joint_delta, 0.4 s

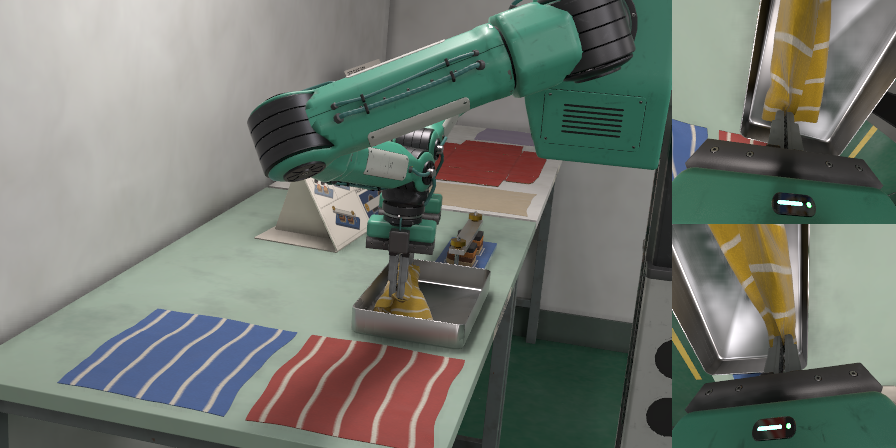R joints 56 46 -99 127 -131 79 -7, 348 -168 69, 0 0 -100, 100 7 0, 4. L joints 67 19 -112 118 -125 76 -157, 329 17 66, 0 0 -100, -100 -9 0, 2. Torso joints 772. Base. Camera 57 1608 614, 23 -94 -26, -97 -25 6

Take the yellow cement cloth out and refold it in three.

R513500494505509501504497 L505501504505506504500499 T499 B500500500
